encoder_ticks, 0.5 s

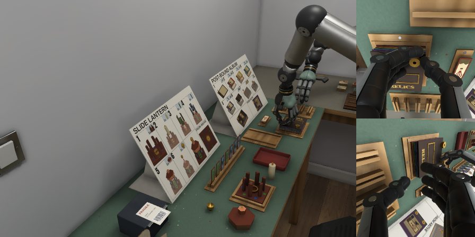R joints 82 75 -95 121 -47 22 50, 431 -184 99, 1 71 -71, 0 71 71, 18, tips 0 -18 145, 23 16 147, 0 17 146, -23 16 146. L joints 120 2 -137 105 -34 20 5, 471 0 59, -4 -9 -99, 99 -10 -3, 16, tips 0 16 149, 23 2 139, 0 -18 149, -23 -22 147. Torso joints 708. Base. Camera 237 1344 785, 45 -76 -47, -87 -49 -5
2980,2898,968,3419,1515,2304,2615,18,0,-18,145,23,16,147,0,17,146,-23,16,146,3418,2074,492,3248,1664,2276,2109,16,0,16,149,23,2,139,0,-18,149,-23,-22,147,708,0,0,2048

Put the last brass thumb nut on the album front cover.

2981,2899,968,3420,1515,2304,2616,18,0,-18,145,23,17,147,0,17,147,-23,17,146,3382,2046,534,3176,1563,2351,1329,14,0,16,148,23,2,139,0,-17,149,-23,-23,147,708,0,0,2048
